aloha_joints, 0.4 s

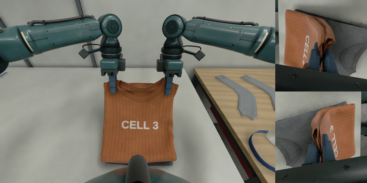R joints 101 28 -94 87 113 -99 -29, 447 -109 1038, -26 0 -96, -96 1 26, 7. L joints 100 24 -93 84 111 -100 -29, 454 90 1039, -24 3 -97, 97 -1 -24, 7. Torso joints 401. Base. Head 0 42. Camera 113 0 1335, 74 0 -67, 0 -100 0
[1.753, 0.410, -1.629, 1.463, 1.933, -1.748, -0.515, 0.06, 1.759, 0.483, -1.642, 1.512, 1.969, -1.731, -0.515, 0.07, 0.401, 0.000, 0.000, 0.000, 0.001, 0.734]

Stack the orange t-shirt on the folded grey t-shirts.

[1.696, 0.337, -1.677, 1.281, 1.909, -1.731, -0.638, 0.04, 1.687, 0.413, -1.666, 1.334, 1.928, -1.729, -0.629, 0.04, 0.400, 0.000, 0.000, 0.000, 0.001, 0.735]
